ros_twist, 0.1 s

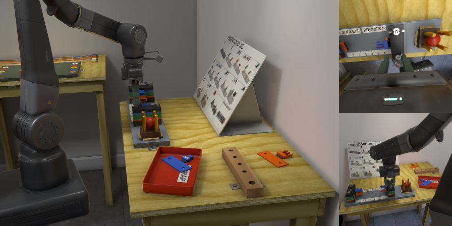R 402 77 931, 0 0 -100, -26 -97 0, 36. Base. Camera -15 -1214 1395, 36 86 -36, 92 -40 -2

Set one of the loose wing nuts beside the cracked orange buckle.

twist: {linear: {x: -0.008, y: -0.031, z: -0.041}, angular: {x: 0.00, y: 0.00, z: 0.00}}
gripper: {position: 0.000}
cmd_vel: {linear: {x: 0.000, y: 0.000}, angular: {z: 0.00}}
